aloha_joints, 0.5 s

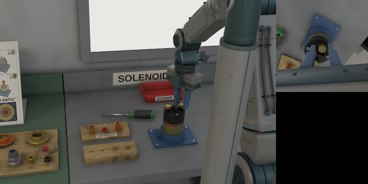R joints -10 16 3 112 -1 51 64, 490 99 137, 0 0 -100, -77 -64 0, 27. Torso joints 496. Base. Camera -546 326 730, 88 -7 -47, -6 -100 3
[-0.182, 0.288, 0.054, 1.960, -0.024, 0.892, 1.122, 0.25, 0.496, 0.000, 0.000, 0.000]

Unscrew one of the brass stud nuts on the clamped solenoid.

[-0.304, 0.290, -0.090, 1.960, 0.030, 0.890, 2.175, 0.25, 0.497, 0.000, 0.000, 0.000]
